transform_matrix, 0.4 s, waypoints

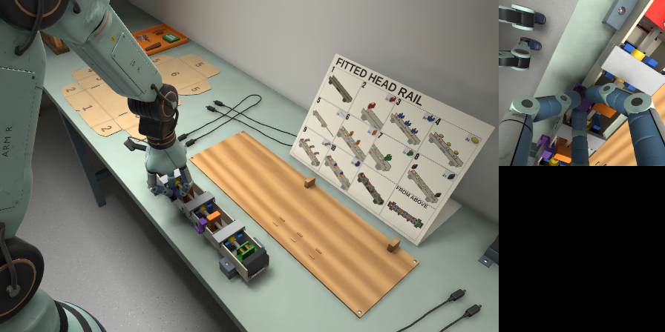R 362 76 73, 1 0 -100, 97 -23 1, 11, tips 0 -10 143, 15 5 145, -15 5 145. Base. Camera -44 -484 752, 57 46 -67, 61 -79 -2
matrix: 0.226 0.974 0.006 0.362 0.974 -0.226 0.001 0.076 0.002 0.005 -1.000 0.073; gripper: 0.011; thumb: 0.000 -0.010 0.143; index: 0.015 0.005 0.145; middle: -0.015 0.005 0.145
base: 0.000 0.000 0.000

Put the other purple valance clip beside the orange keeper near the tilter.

matrix: 0.226 0.974 0.004 0.362 0.974 -0.226 0.001 0.076 0.002 0.004 -1.000 0.072; gripper: 0.038; thumb: 0.000 -0.025 0.146; index: 0.026 0.014 0.146; middle: -0.026 0.014 0.146
base: -0.001 0.000 0.000
